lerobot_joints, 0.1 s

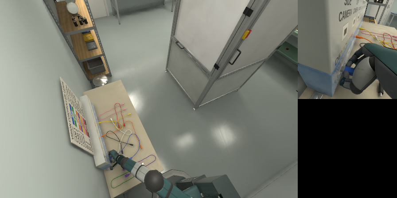R joints 54 51 96 -16 46, 490 -529 45, 55 -1 -84, 2 -100 2, 4, tips 16 33 107, 18 59 109, 7 45 62. Torso joints 621. Base. Camera 269 -224 1283, -21 -50 -84, -93 37 1
{"j1.pos": 53.8, "j2.pos": 51.5, "j3.pos": 95.5, "j4.pos": -15.9, "j5.pos": 46.3, "grip.pos": 5, "thumb_x.pos": 15.9, "thumb_y.pos": 32.6, "thumb_z.pos": 107.4, "index_x.pos": 18.1, "index_y.pos": 58.7, "index_z.pos": 108.7, "middle_x.pos": 6.5, "middle_y.pos": 45.2, "middle_z.pos": 62.5, "t1.pos": 620.7, "forward.pos": 0.0, "left.pos": 0.0, "turn_left.pos": 0.0}

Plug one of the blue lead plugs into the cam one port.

{"j1.pos": 53.6, "j2.pos": 51.9, "j3.pos": 94.9, "j4.pos": -15.6, "j5.pos": 46.6, "grip.pos": 0, "thumb_x.pos": 19.7, "thumb_y.pos": 54.1, "thumb_z.pos": 94.5, "index_x.pos": 23.3, "index_y.pos": 38.2, "index_z.pos": 94.1, "middle_x.pos": 6.6, "middle_y.pos": 45.2, "middle_z.pos": 62.4, "t1.pos": 620.6, "forward.pos": 0.0, "left.pos": 0.0, "turn_left.pos": 0.0}
